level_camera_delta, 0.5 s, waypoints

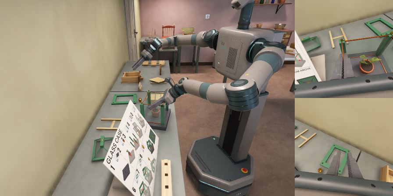R -125 468 1350, -73 64 -23, -31 0 95, 22. L 1 574 907, -74 64 19, 25 0 97, 2. Base. Camera 724, -2 49 87, 100 4 0

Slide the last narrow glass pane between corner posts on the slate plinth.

R500500500 L500506500500500500520 B500500500
